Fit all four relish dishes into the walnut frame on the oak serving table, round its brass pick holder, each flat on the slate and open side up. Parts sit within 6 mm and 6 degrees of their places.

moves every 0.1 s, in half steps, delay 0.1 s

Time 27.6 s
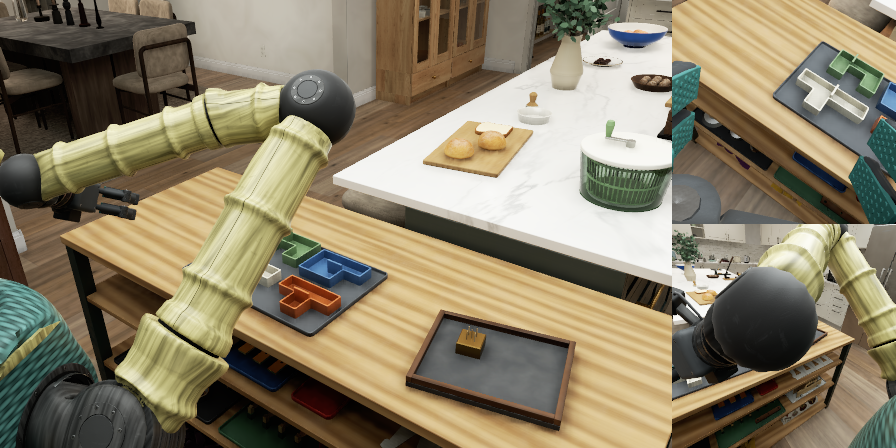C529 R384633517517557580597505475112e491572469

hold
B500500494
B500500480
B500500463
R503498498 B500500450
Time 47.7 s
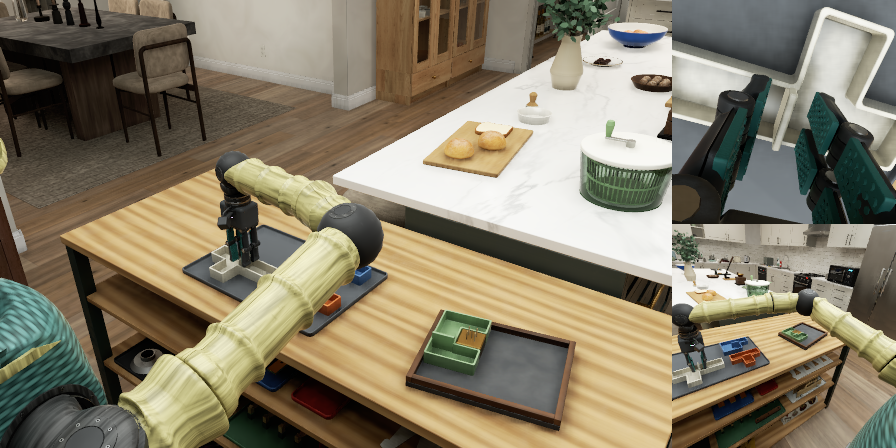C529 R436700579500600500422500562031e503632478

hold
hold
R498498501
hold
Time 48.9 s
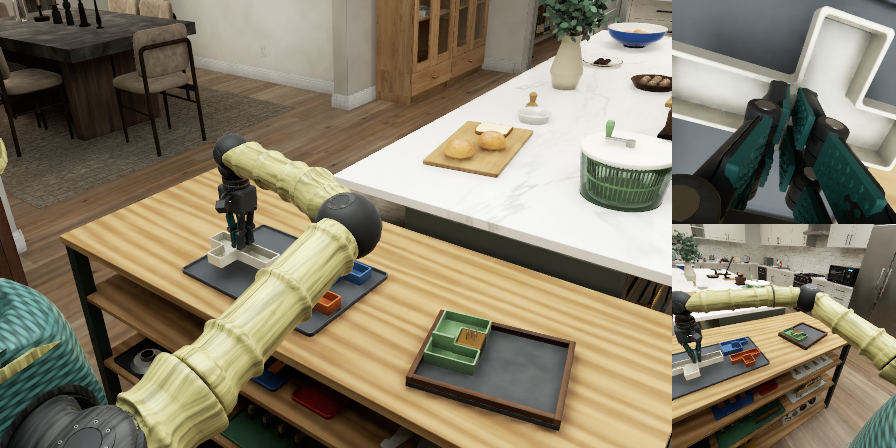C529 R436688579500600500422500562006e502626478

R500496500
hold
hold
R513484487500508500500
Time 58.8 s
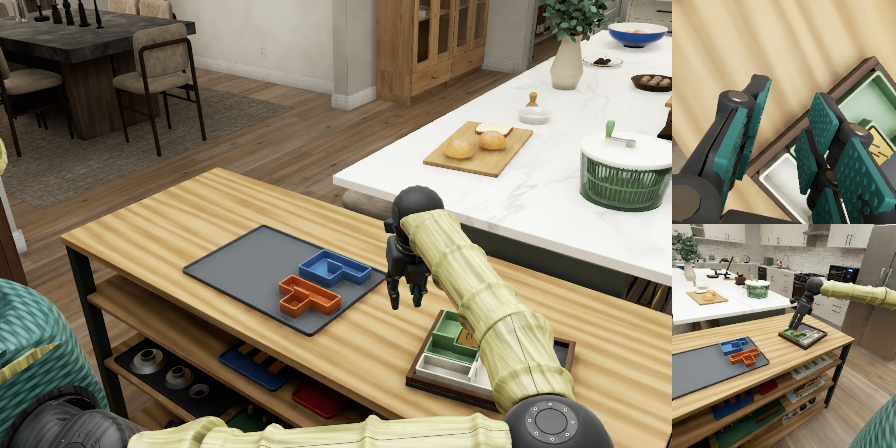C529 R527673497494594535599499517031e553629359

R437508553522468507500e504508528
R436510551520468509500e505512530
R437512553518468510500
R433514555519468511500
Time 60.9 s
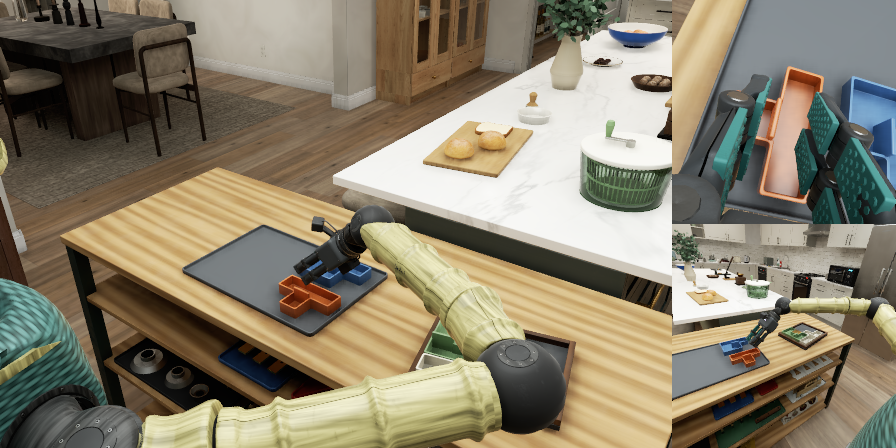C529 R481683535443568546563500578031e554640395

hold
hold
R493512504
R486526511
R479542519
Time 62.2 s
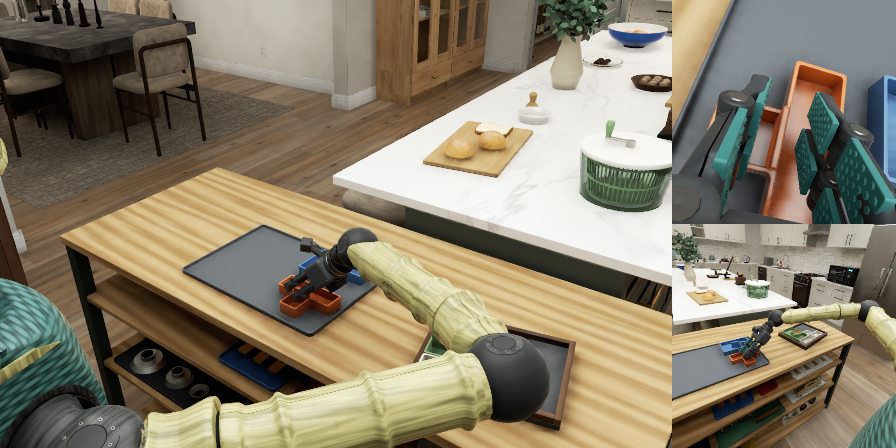C529 R474699541442568545562501578031e553645404

R498500501502500499469
hold
hold
R500498500
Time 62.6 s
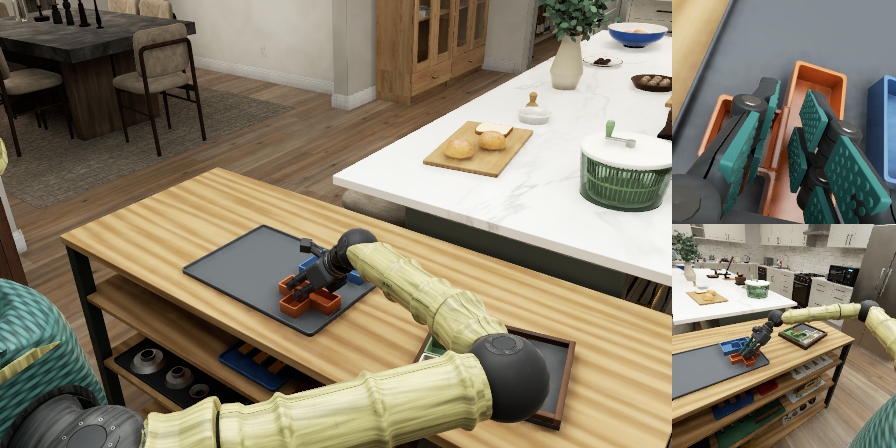C529 R474699541443568545562500578007e553645404

R500496500
R500486500
R500472500
R497456499
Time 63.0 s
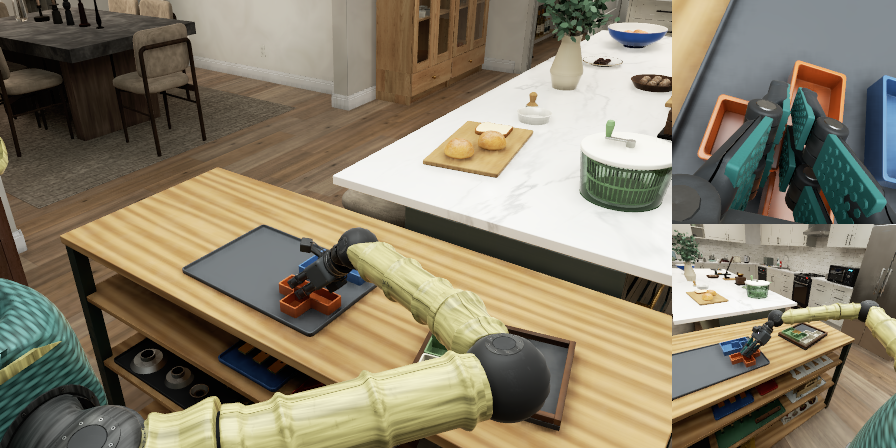C529 R474698541443568545562500578005e553645404

R497446499500500500500
R500450500
R500460500
R500476500
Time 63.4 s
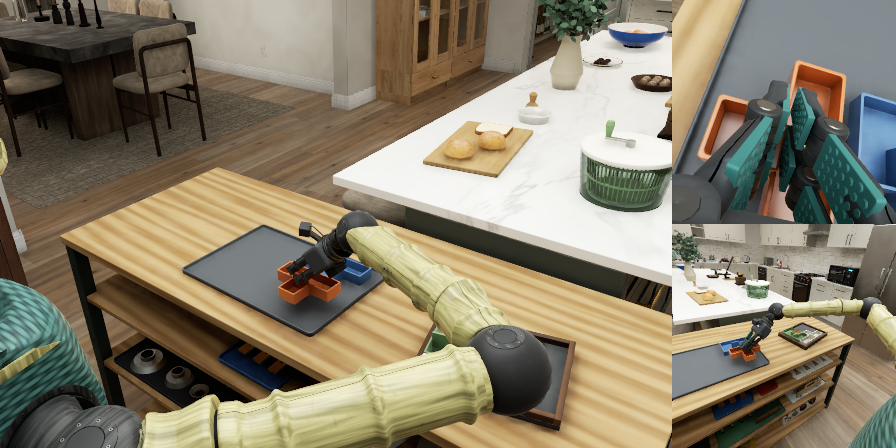C529 R474688541443568545562500578005e553641403

hold
hold
hold
R515486490500506500500
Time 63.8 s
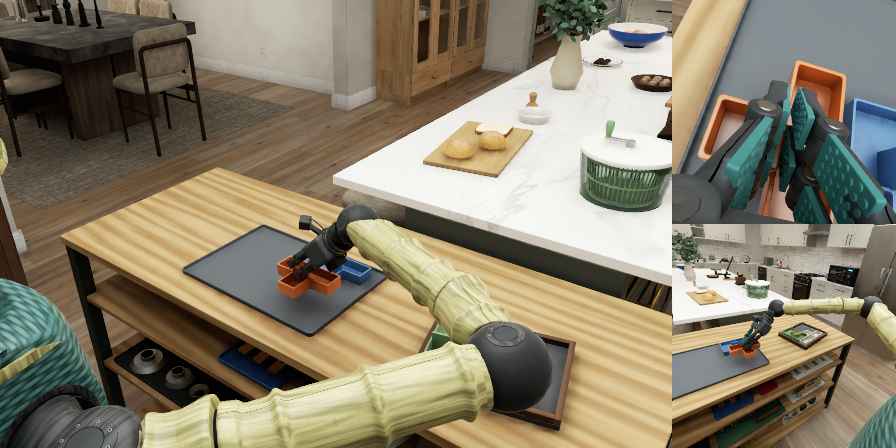C529 R474685541443568545562500578005e553640403

R534472478500510500500
R555466464500516500500
R573468455500522500500
R583476448500526500500
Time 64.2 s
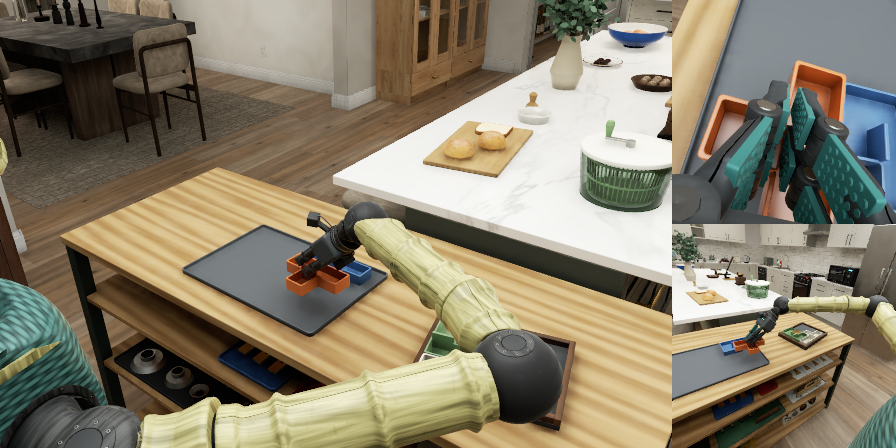C529 R481681537446568549568500573005e554638395

R588484445500530500500
R588492445500530500500
R591496446499532498500
R591498446499532498500
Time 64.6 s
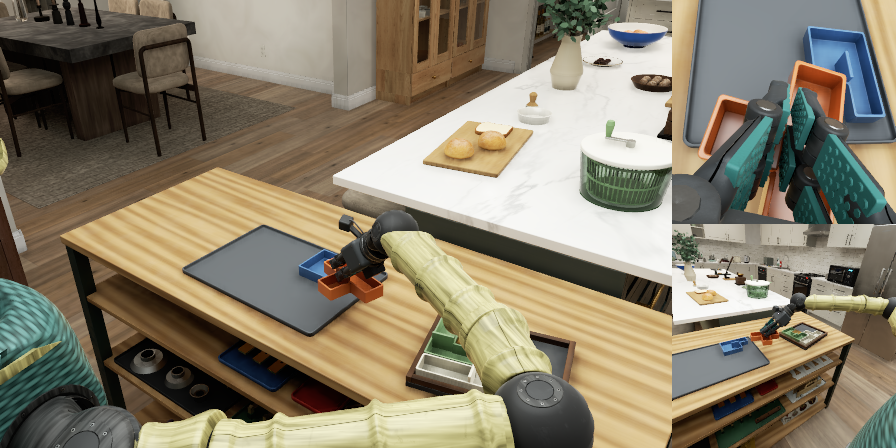C529 R501677525458568560582501557005e556637373

R592498443499534498500
R592498443500536500500
R590498444500536500500
R591498446499536498500
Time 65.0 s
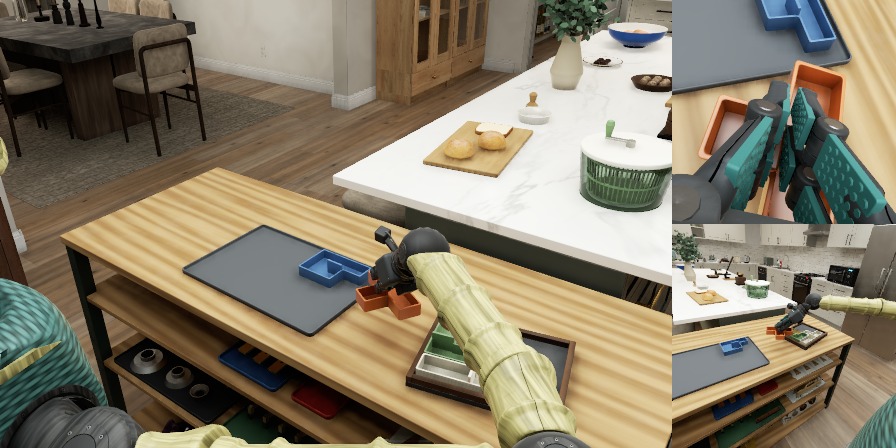C529 R521677512475568569594500534005e554640353

R593498445499536498500
R590498444499534498500
R590500444499534498500
R589498447500534500500
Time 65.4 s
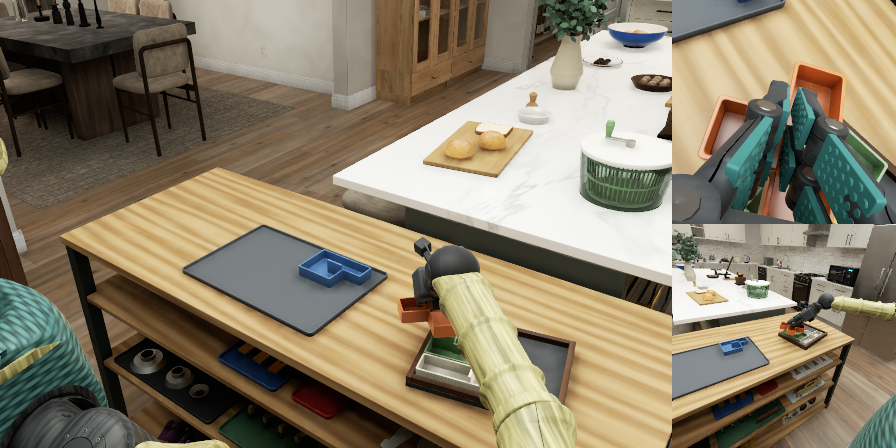C529 R542677500495568573600500507005e551645337

R591496446500534500500
R590498444499532498500
R590498444499532498500
R591498446499530498500
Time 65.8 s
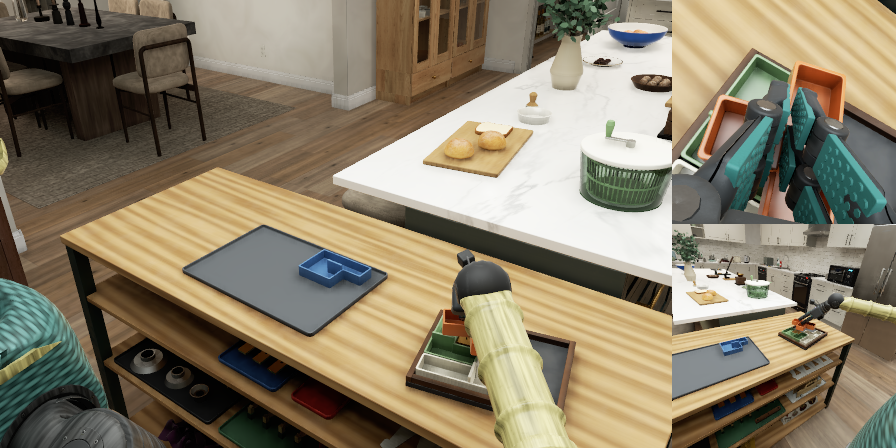C529 R563677487513568572598500482005e547650326

R590502444497528499500
R578514452497522499500
R563524461499518498500
R540528477
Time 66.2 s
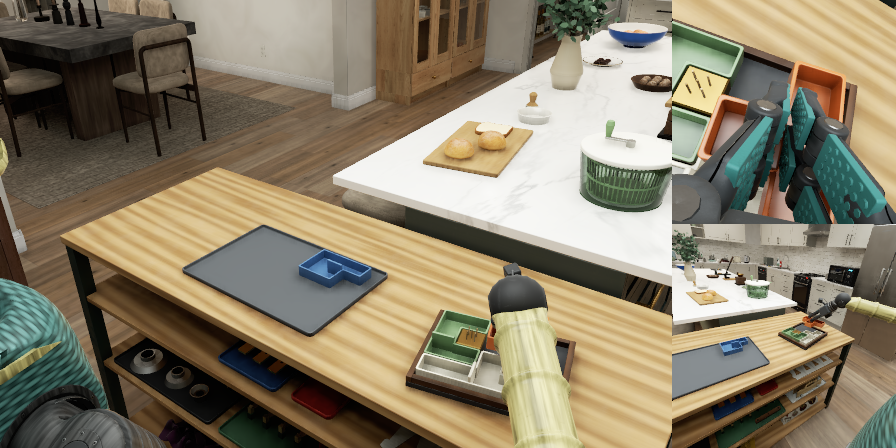C529 R582679475527569567593500463005e544654319

R520524487
R504512495
R497502499
hold
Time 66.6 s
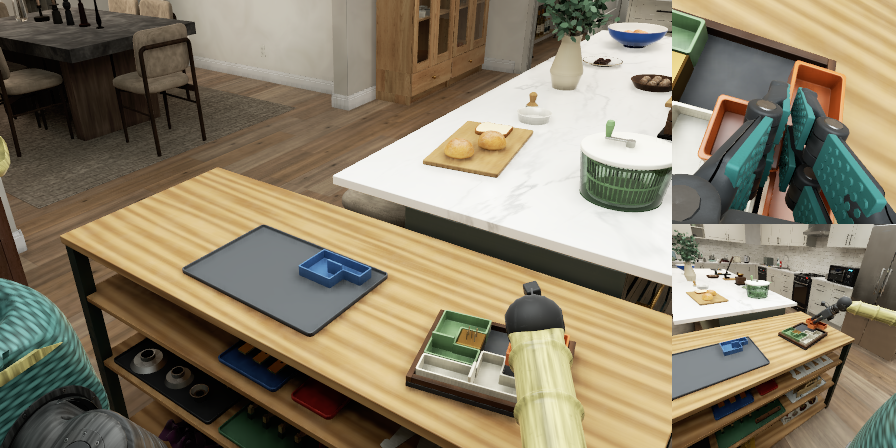C529 R588684471530569566591500459005e542656316

R495496503
hold
hold
R494496502
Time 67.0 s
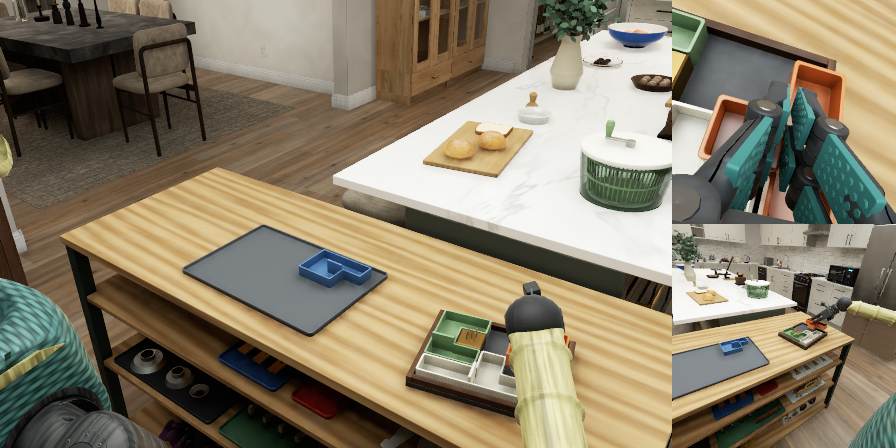C529 R588684471530569566591500459005e543656317

R492496503
hold
hold
hold
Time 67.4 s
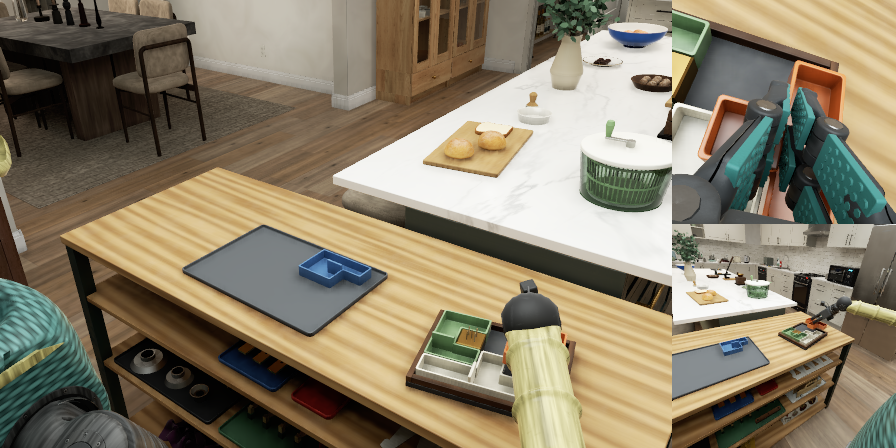C529 R587684472530569566591500459005e543655317

hold
R503506498
R506510498
R506512498501500502500
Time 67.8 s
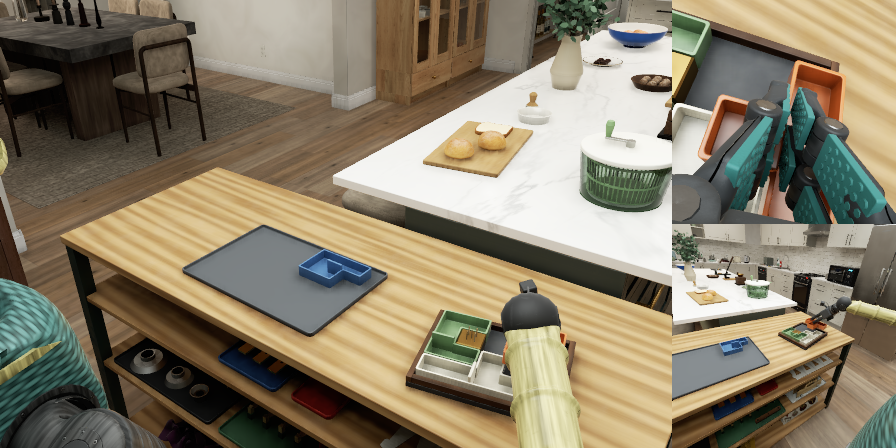C529 R587684472530569566591500459005e543656316

R500512500
R497512499
R496514501
R495516503
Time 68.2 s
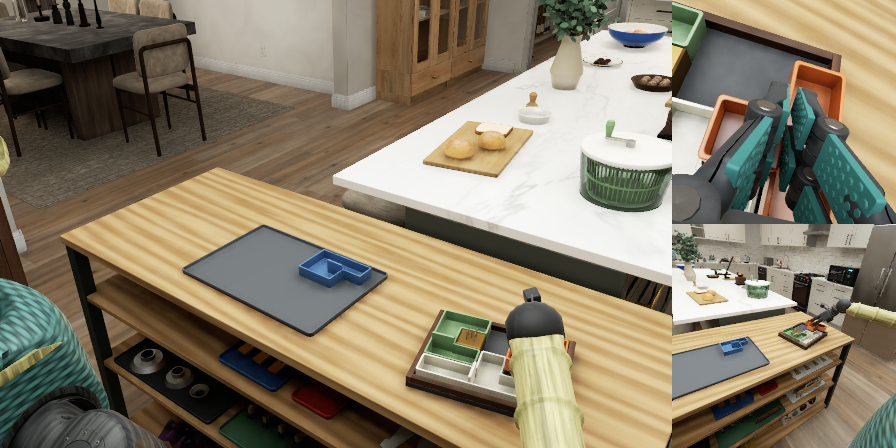C529 R589688471529569566591501459005e542656316

R495518503
R496520501
R496520501
R497518499
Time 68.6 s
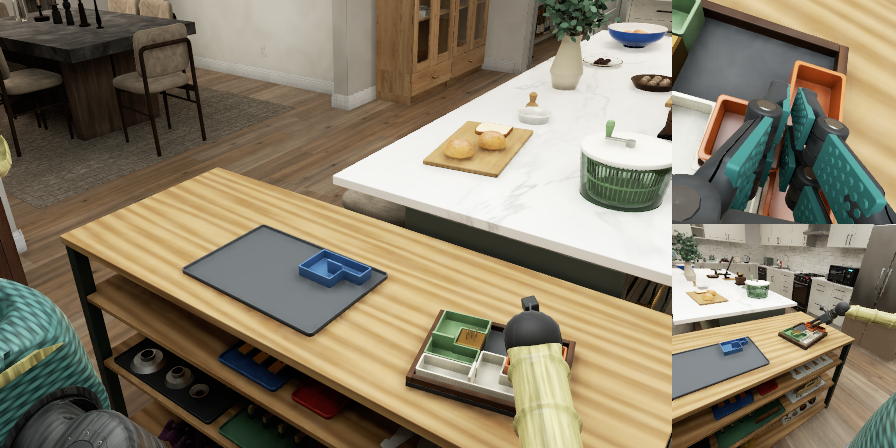C529 R588693472529569566591501459005e543656316

R497516499
R497510499
hold
hold
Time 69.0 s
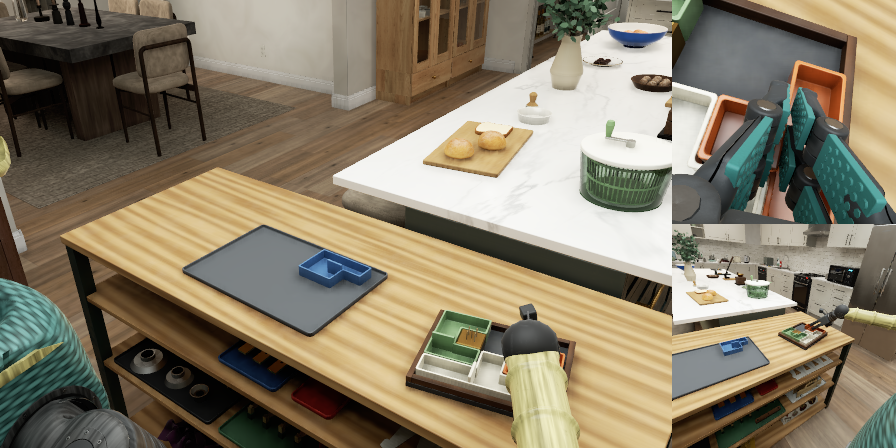C529 R588696472530569566591500459005e542657316

hold
hold
R502500499
R503502498
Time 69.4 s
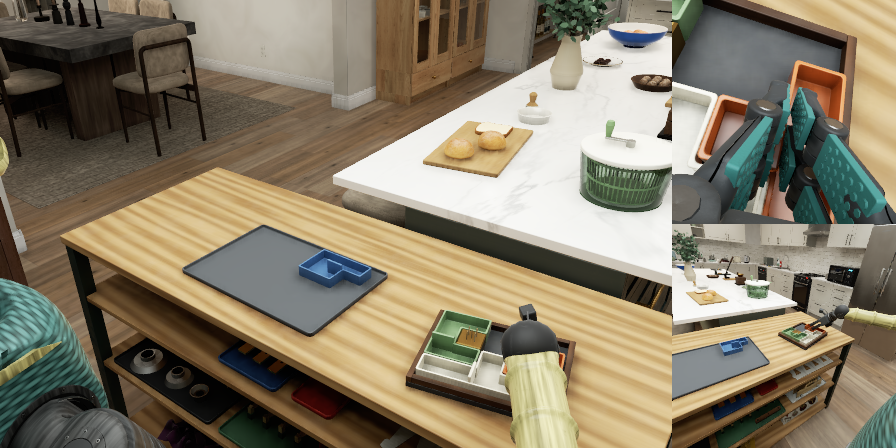C529 R588696472530569566591500459005e542657316

hold
hold
hold
R499502498500502500525
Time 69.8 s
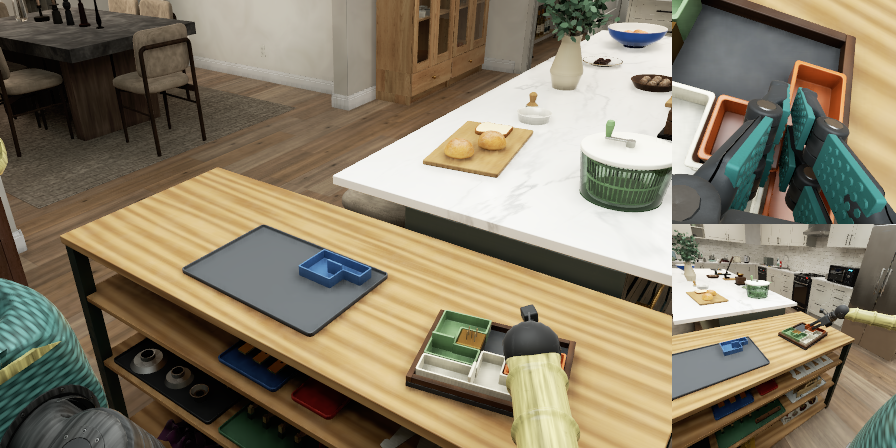C529 R589696471529569566591501459005e542657316

hold
hold
hold
R497490502
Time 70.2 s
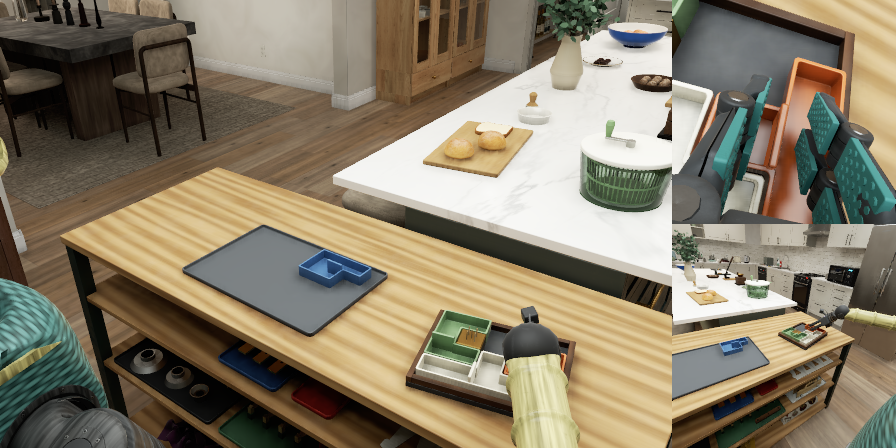C529 R589697471530569566591501458031e542657315

R494474499
R492450495500502500500
R487428494500510500500
R475420509500518500500
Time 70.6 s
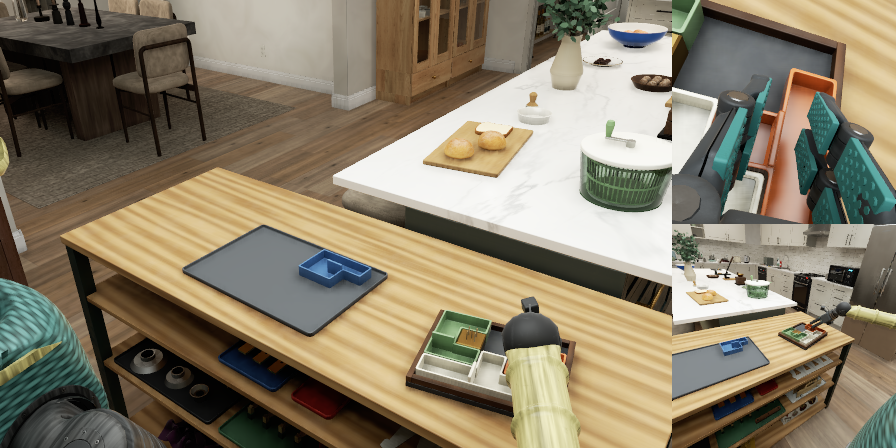C529 R588689470531569566590501457031e542657315

R453434538500524500500
R436452563499528498500
R428476573499532498500e535458583
R426486577501534497500e535460594
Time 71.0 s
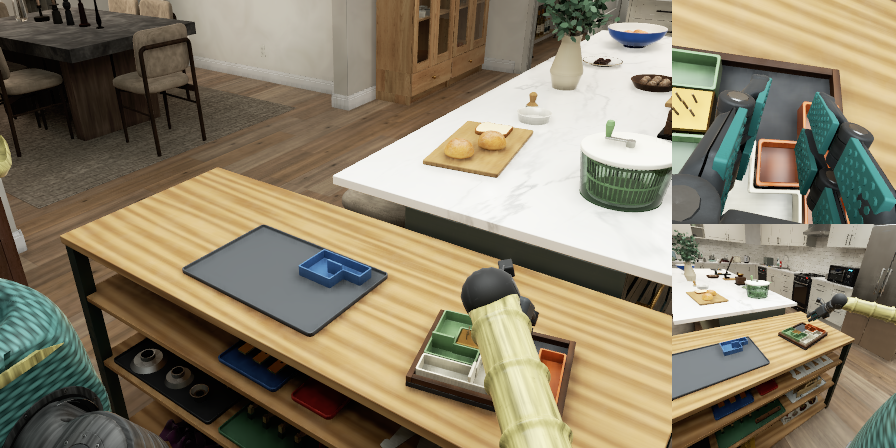C529 R578677479543569559580501440031e546651323

R426490577501534497500
R429492577502536499500
R430496576500536500500
R435496573500536500500
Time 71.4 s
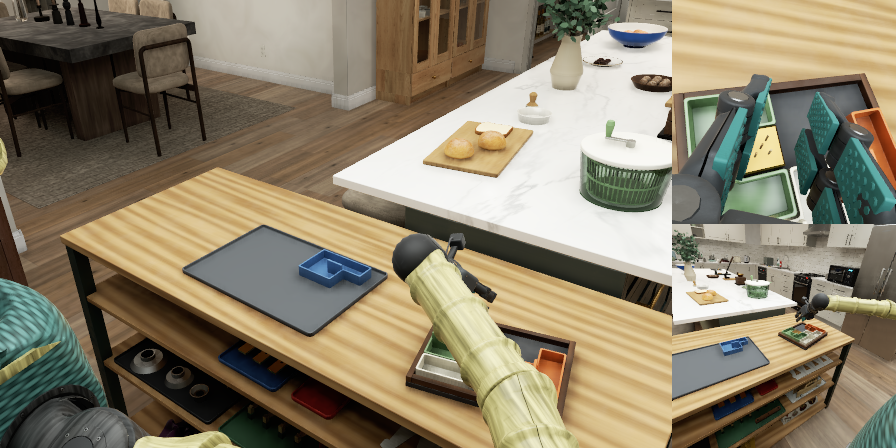C529 R561675496558568546562501421031e553641347

R436496570502538499500
R431496571502536499500e495462651
R431498571499536498500
R435502569499536498500
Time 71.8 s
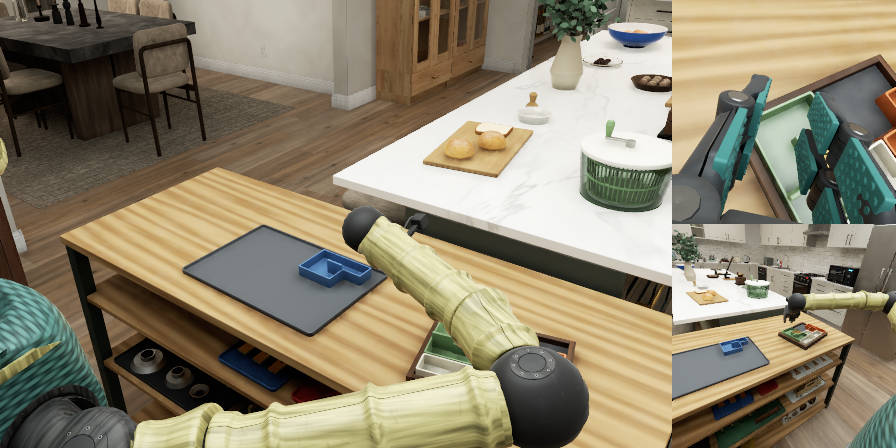C529 R547675511568567529538501407031e554630379

R435502569500536500500
R433504570500536500500e456466645
R433504570499536498500e442452642
R433504570499536498500e430442634
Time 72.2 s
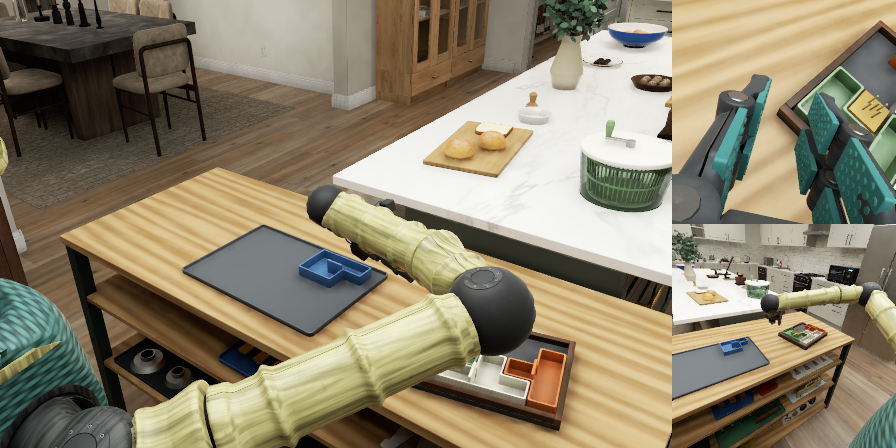C529 R533676527574567508511501401031e548623412

R433504570500536500500e419442629
R431506571500536500500e414456625
R431508571499534498500e413472619
R433512570500534500500e408480612
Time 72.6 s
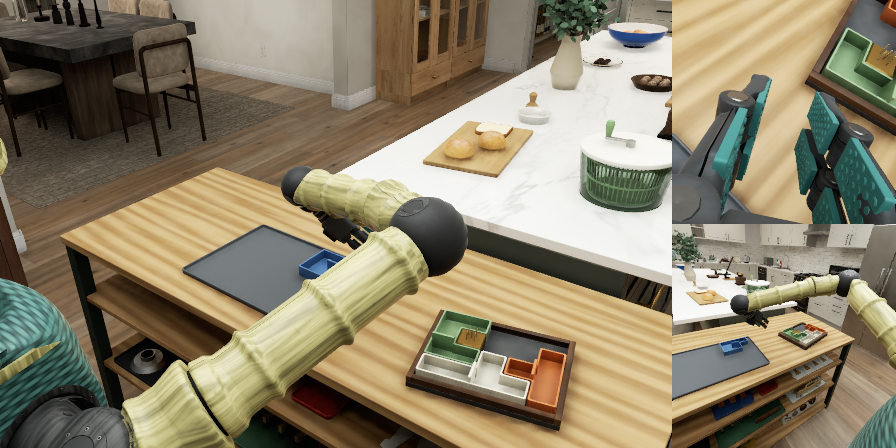C529 R518677542573567487483500402031e531612441

R435512569502534499500e398476604
R431512571502532499500e393486600
R428512573500530500500e382488598
R430514572500528500500e370486594
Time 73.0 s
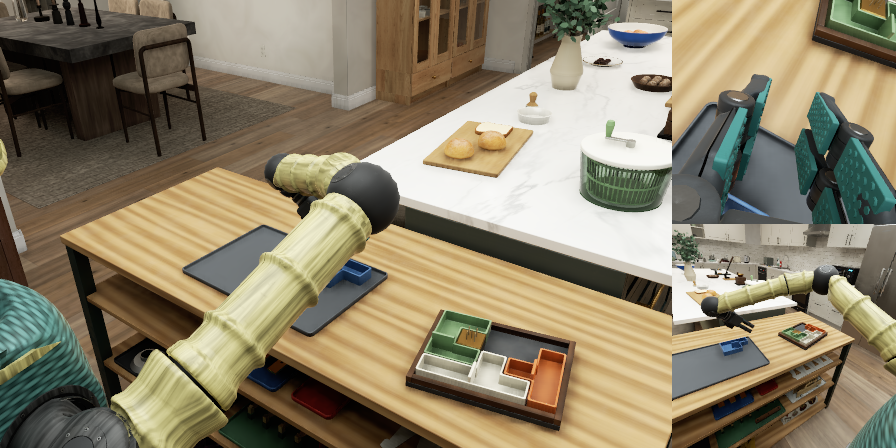C529 R503680558568566468458500409031e508608465

R433512570501528497500e365496585
R437510565502524499500e373508576
R452510550500516500500e401512553
R470506531502510499500e435510533
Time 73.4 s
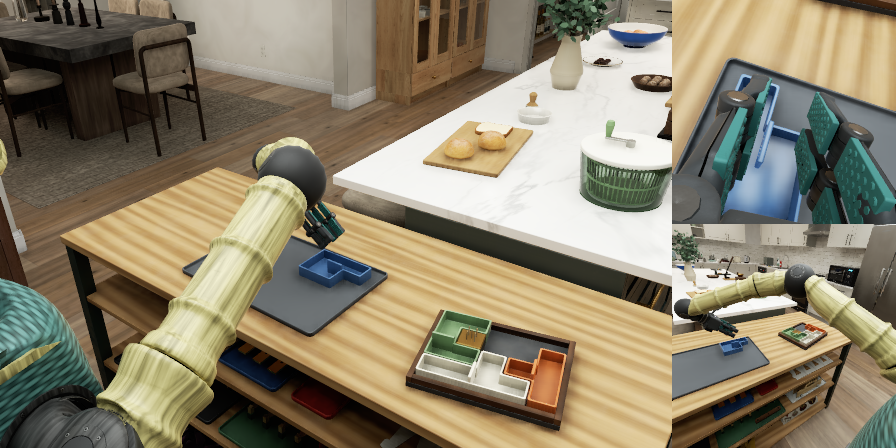C529 R489683573560565455440500420031e479608485

R485502514
hold
hold
hold
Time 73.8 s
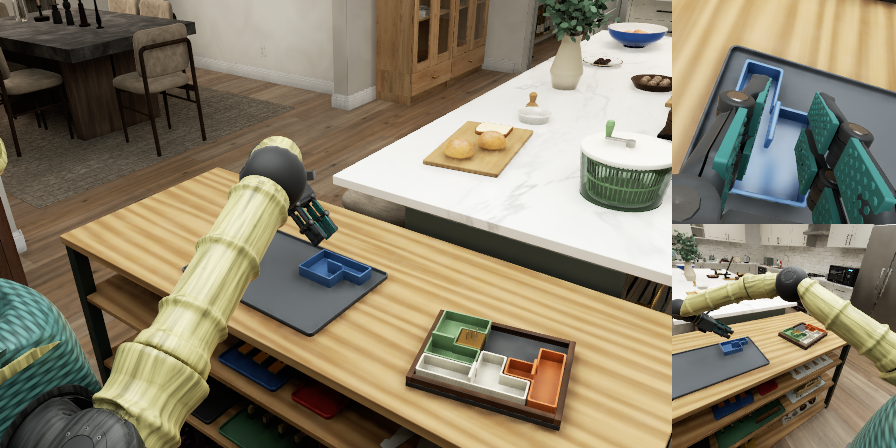C529 R486684576559566453437501422031e471610489

hold
hold
R504498499
hold
hold
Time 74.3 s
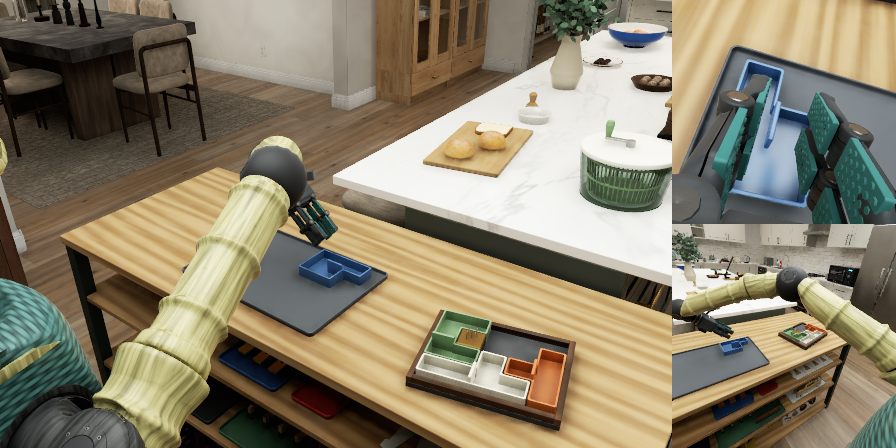C529 R486684576559566453438501422031e471609489

hold
R506512494e493492500
R511528488e490490499
R518542484e503498498
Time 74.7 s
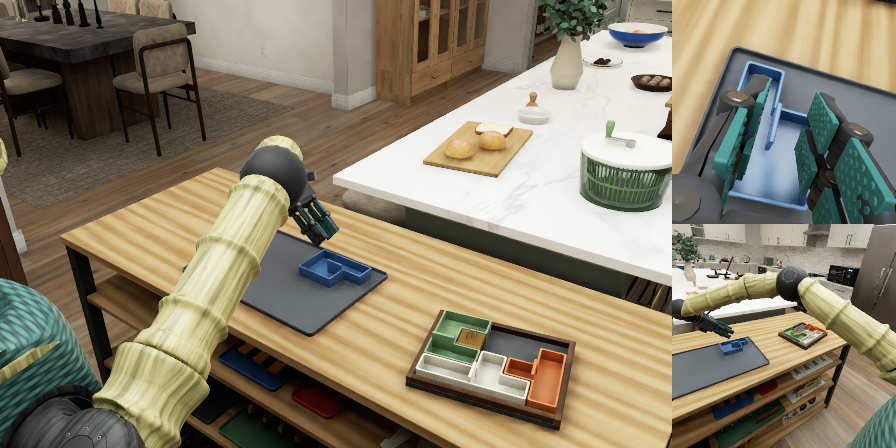C529 R487685575559565453438501422031e470609489

R521550481
R522548483
R517540486
R512528490
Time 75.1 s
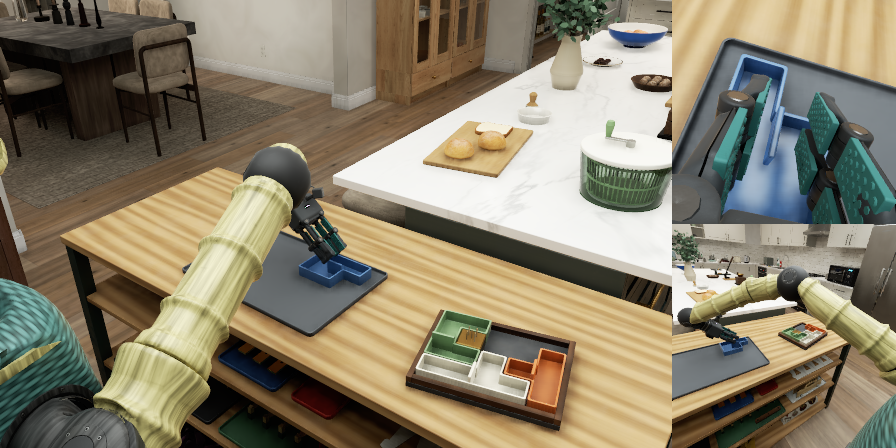C529 R491695572559565453438501422031e473610489

R509520492
R504510495
hold
hold
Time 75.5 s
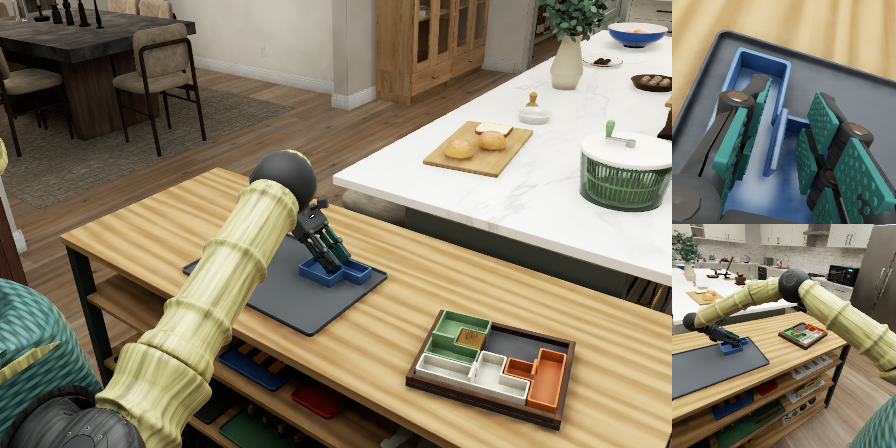C529 R493700570559565453438501422031e475611488

R500498500498500501469
hold
hold
hold
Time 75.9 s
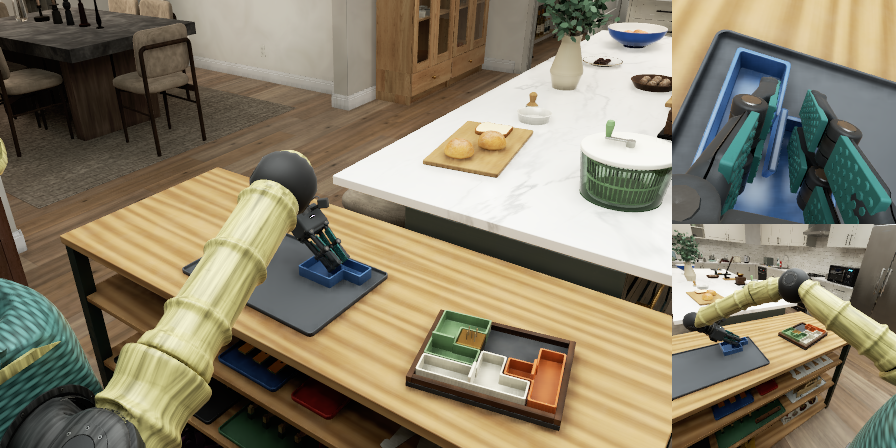C529 R494700570559565453438500422019e475612488

R498498501
R498488501
R500474500
R499454498
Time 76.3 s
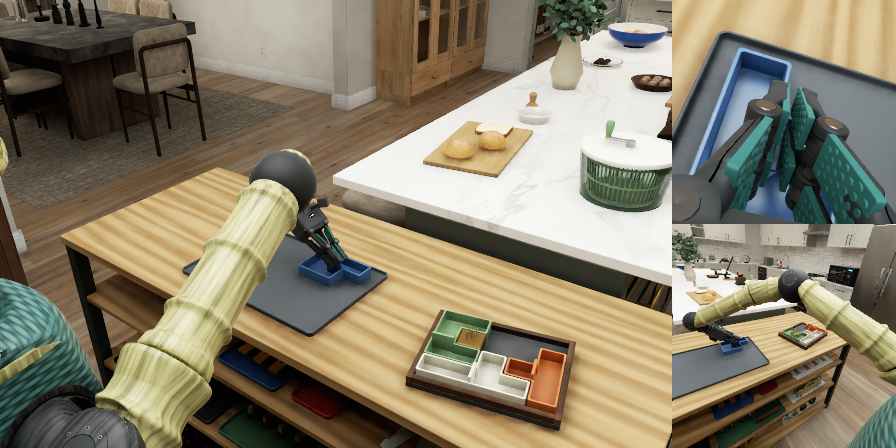C529 R493698570559565453438500422005e475611488

R497444499e488464489
R498448501e473458491
R498458501e476466492
R500476500502500499500
